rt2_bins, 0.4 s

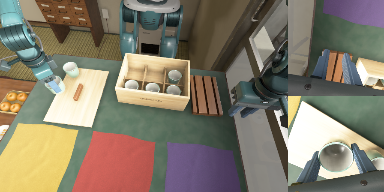R 521 -321 851, 0 0 -100, -73 -69 0, 59. L 593 324 923, 0 0 -100, 0 -100 0, 26. Base. Camera 828 56 1342, -52 -5 -85, -12 99 2

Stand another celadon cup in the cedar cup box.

0 116 157 171 128 128 128 141 128 128 128 128 128 128 195 128 128 128
